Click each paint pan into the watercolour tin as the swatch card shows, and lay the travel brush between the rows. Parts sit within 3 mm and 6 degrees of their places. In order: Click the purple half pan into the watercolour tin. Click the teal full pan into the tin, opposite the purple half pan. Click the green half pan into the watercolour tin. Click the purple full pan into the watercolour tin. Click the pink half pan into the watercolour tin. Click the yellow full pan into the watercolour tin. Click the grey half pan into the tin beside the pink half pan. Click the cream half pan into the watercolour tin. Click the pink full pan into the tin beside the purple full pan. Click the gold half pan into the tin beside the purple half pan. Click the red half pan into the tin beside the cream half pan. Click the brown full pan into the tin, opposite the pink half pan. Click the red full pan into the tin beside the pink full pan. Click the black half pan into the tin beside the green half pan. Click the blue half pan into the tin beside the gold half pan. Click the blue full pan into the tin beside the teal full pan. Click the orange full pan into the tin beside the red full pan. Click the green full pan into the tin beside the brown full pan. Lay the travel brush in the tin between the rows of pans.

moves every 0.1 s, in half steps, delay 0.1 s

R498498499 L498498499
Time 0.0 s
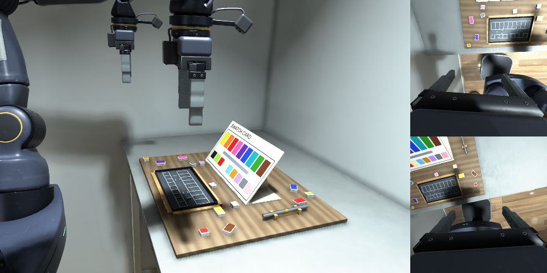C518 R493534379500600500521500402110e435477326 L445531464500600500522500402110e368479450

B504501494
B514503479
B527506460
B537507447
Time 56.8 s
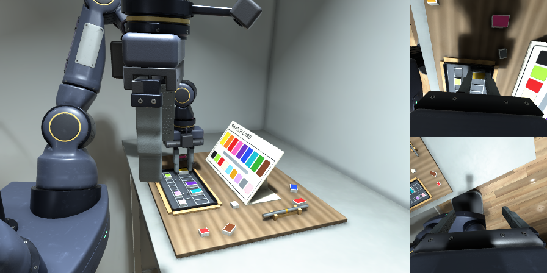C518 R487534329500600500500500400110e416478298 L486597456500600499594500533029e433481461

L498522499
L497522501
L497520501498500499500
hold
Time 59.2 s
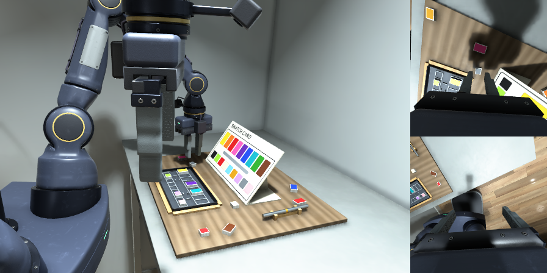C518 R487534329500600500500500400110e415479298 L493592473500600500580500559027e434482463

L498506499
hold
hold
hold
L497510498
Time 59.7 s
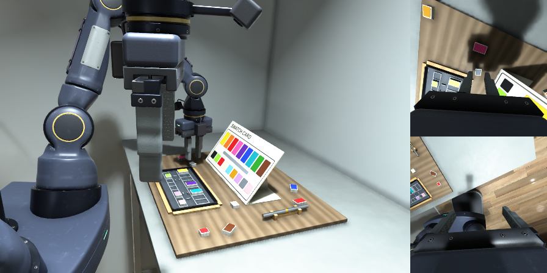C518 R487534329500600500500500400110e416479298 L493593473500600500580500559027e435482464

L497520498
L496524500
L497520501
hold
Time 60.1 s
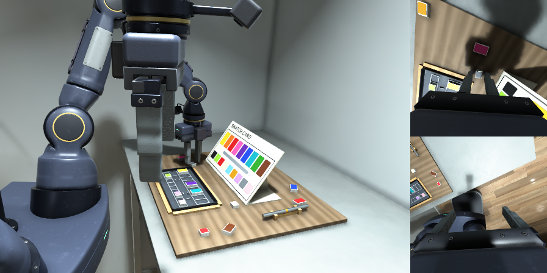C518 R487534329500600500500500400110e416479298 L492597473500600500580500559027e438483464

L498504499
hold
L498500499501500498473
hold
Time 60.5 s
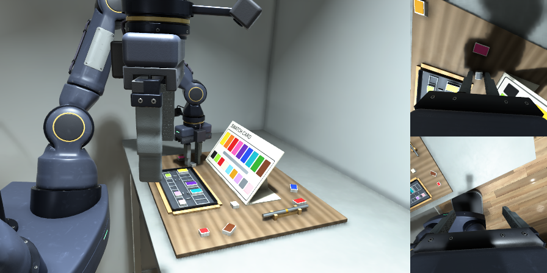C518 R487534329500600500500500400110e415479298 L493598473500600500580500559027e438484465

hold
hold
hold
hold
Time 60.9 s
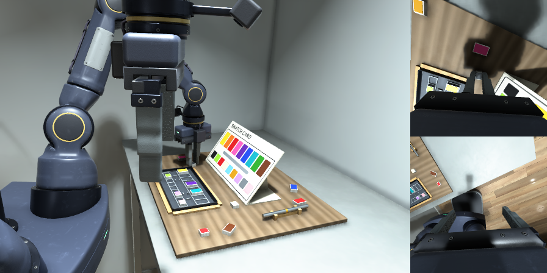C518 R487534329500600500500500400110e416479298 L493598473501600500580499559015e438484464

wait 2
L498488499
L498476499
L498462492
L497454479499502502500
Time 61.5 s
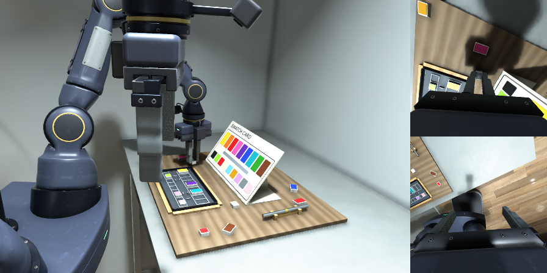C518 R487534329500600500500500400110e415479298 L492594472501600500580499559015e435482463

L493462454499506502500
L493478432500510500500
L489490411500514500500
L488496398500516500500
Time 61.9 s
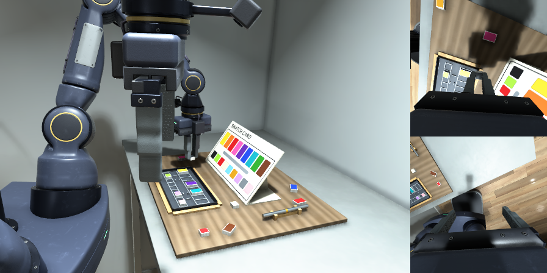C518 R487534329500600500500500400110e416479298 L491589460500600500584500554015e431480461

L489498389500518500500
L489500392500518500500
L489500392499518502500
L488500394497518501500
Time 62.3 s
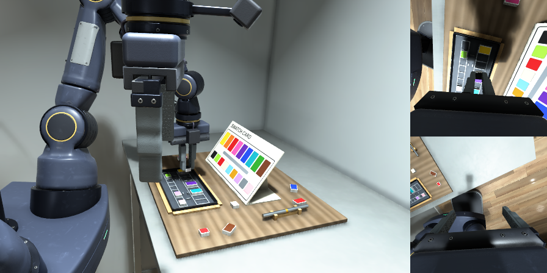C518 R487534329500600500500500400110e416479298 L489589437500600501591500542015e433480458

L488500401498514499500
L489502411498512499500
L491510431
L493518458500504500500
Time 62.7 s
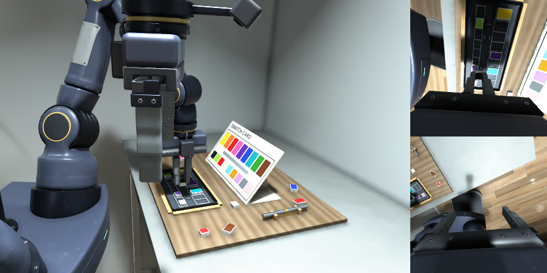C518 R487534329500600500500500400110e416479298 L487590418500600500594500534015e440480454

L497520479
L498518492
L498512499
hold
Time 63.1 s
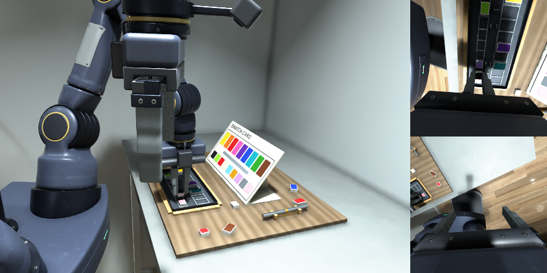C518 R487534329500600500500500400110e415479298 L487593416500600500594500534015e444481452

L499500502
hold
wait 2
L498506499498500499500
L498510499
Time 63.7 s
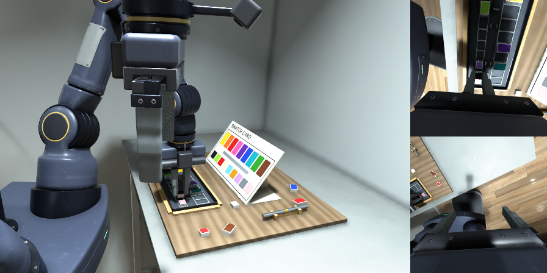C518 R487534329500600500500500400110e416479298 L487594416500600500594500534015e444481452

L499512502
L499512502
L497514501
L497514501
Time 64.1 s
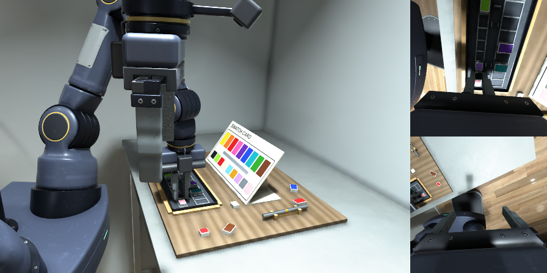C518 R487534329500600500500500400110e416479298 L487597416500600500594500534015e446482452

L497514501
L497522501
L497522501499500502500
hold
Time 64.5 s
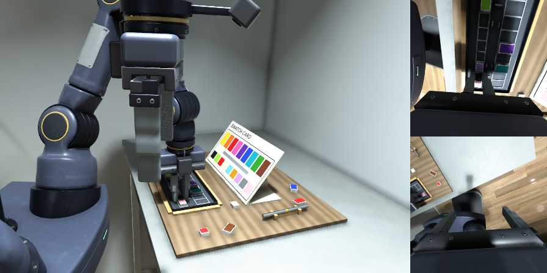C518 R487534329500600500500500400110e416478298 L487597416501600500594499534015e447482451

hold
L497510501
L497502501499500502510
L497500501499500502508
hold
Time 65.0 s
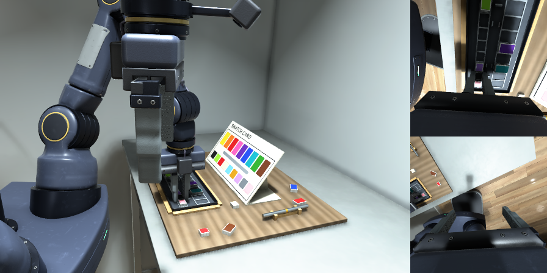C518 R487534329500600500500500400110e415479298 L487597416500600499594500534015e447482452

hold
hold
hold
L498498499
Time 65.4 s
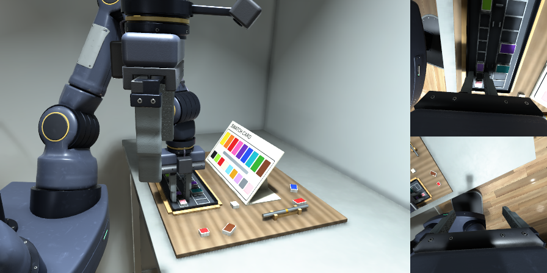C518 R487534329500600500500500400110e416479298 L487597416500600499594500534023e447482452

L498490499
L500478500
L506462501
L516454501501500498504
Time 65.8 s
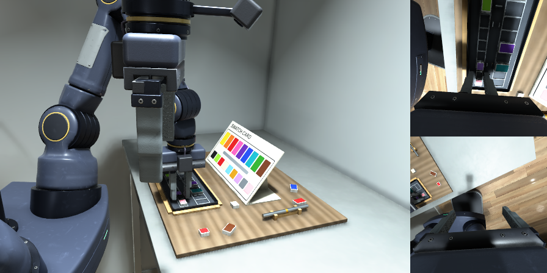C518 R487534329500600500500500400110e415479298 L487594416500600499594500534023e444481453

L537466497e506504506
L561484493
L584496493
L597498492500498500500
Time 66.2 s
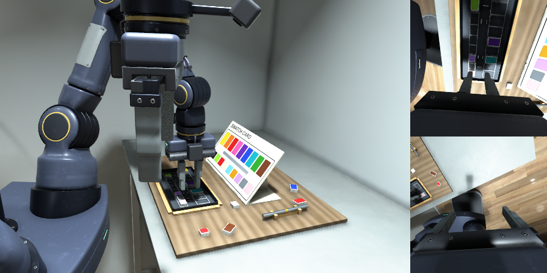C518 R487534329500600500500500400110e415479298 L497589415500600499594500534027e449483452

L599500493
L589500494
L570508494
L545516495
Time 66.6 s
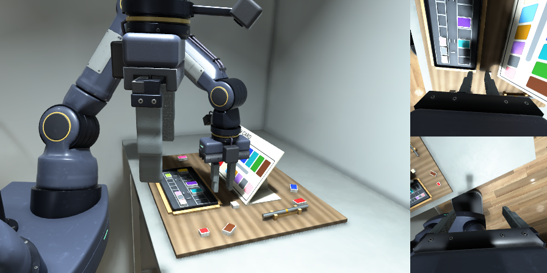C518 R487534329500600500500500400110e415479298 L517589413500600499594500535027e462489448

L520520498
L504516500
L497510501
L498506499
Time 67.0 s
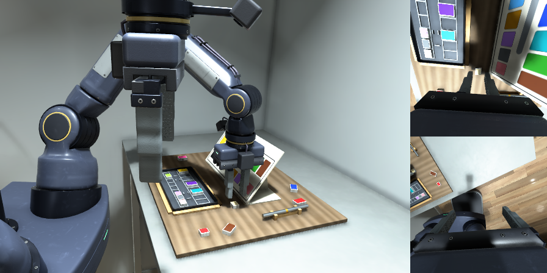C518 R487534329500600500500500400110e415479298 L521593413500600500594500535027e465491447

hold
hold
hold
L497510501502500501500
L497520501
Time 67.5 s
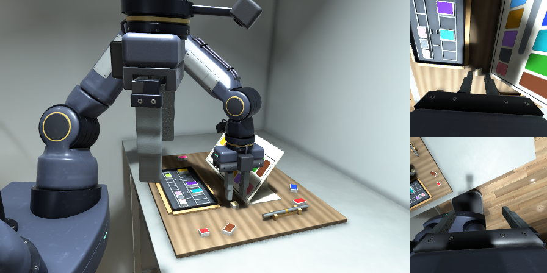C518 R487534329500600500500500400110e415479298 L521593412500600500594500535027e466491447

L498524499
L498520499
L497512501
L497504501
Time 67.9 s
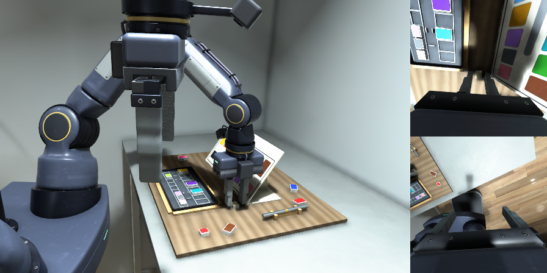C518 R487534329500600500500500400110e415479298 L521598412500600500594500535027e468493446

hold
L498498499500498500473
hold
L499500502
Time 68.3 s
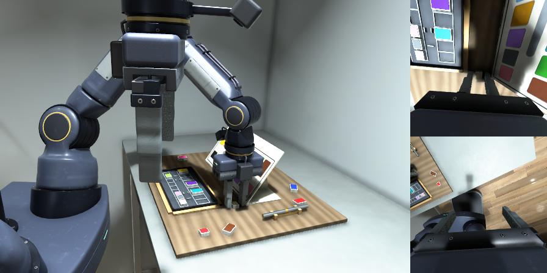C518 R487534329500600500500500400110e415479298 L521598412500600500593500536027e468493446

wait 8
L497500501
hold
hold
L497490501e496500510
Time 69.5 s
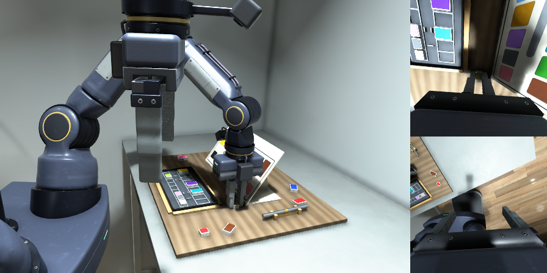C518 R487534329500600500500500400110e415479298 L521598412500600500593500536015e468493446

L496476502
L492458505
L482452510
L460462522
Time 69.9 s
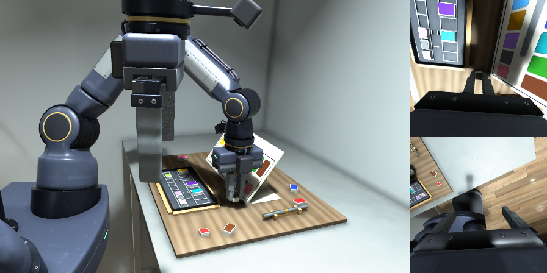C518 R487534329500600500500500400110e415479298 L519591413500600500593500536015e464490448

L438478535500502500500
L419490547
L408496554
L401500557
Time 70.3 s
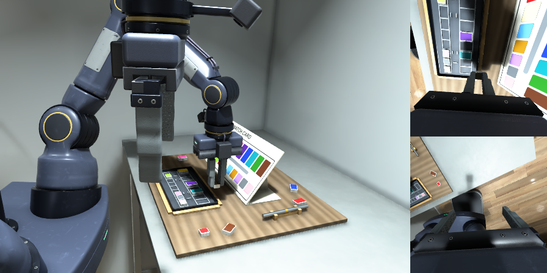C518 R487534329500600500500500400110e415479298 L504589423500600500594500535015e449483454

L404500553
L407500551
L414502548500502500500
L435510537
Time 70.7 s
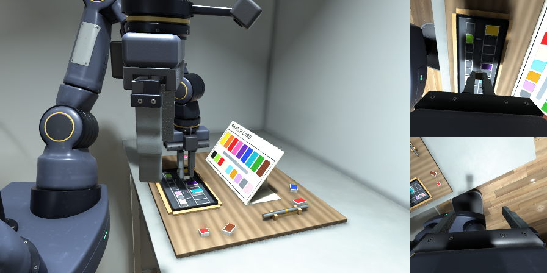C518 R487534329500600500500500400110e415479298 L485589433500600500594500534015e431479458

L456518525
L478522512
L491518504
L497512501
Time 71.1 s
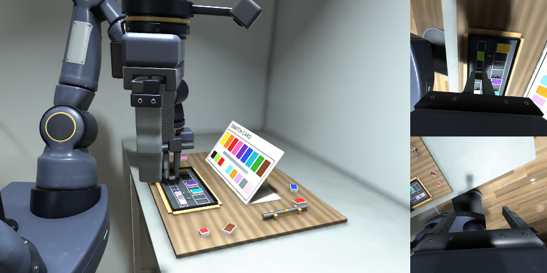C518 R487534329500600500500500400110e416479298 L479593437500600500594500534015e428479459

L498506499
L500502500
hold
hold
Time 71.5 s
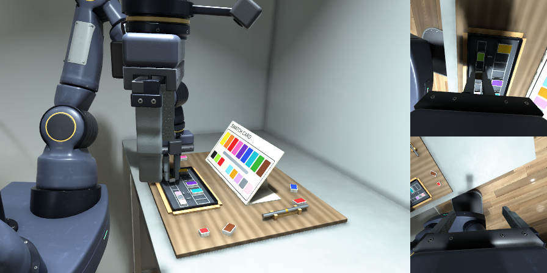C518 R487534329500600500500500400110e416479298 L479594437500600500594500534015e429479459

hold
L499504497
L499510497
L499512497
L498512499
